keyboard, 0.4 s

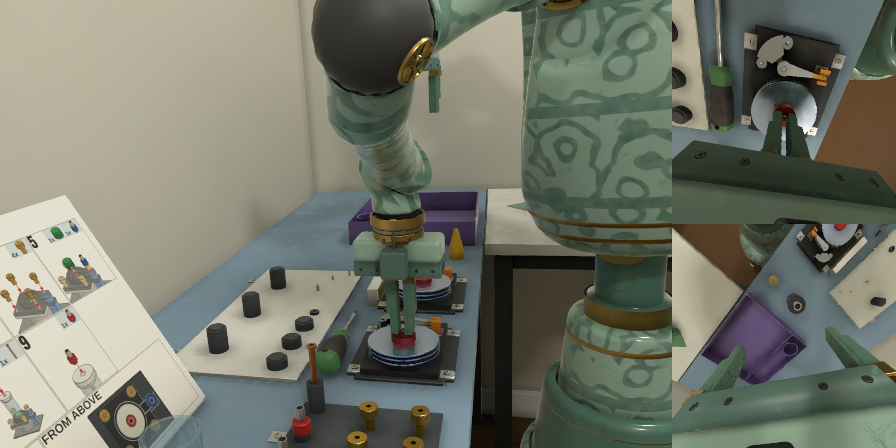R 153 85 1188, -1 100 -3, -75 -2 -66, 110. L 65 330 712, 0 100 0, 96 0 -29, 8. Base. Camera 380, -2 25 97, 100 7 0

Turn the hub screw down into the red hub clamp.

L> q4 x8
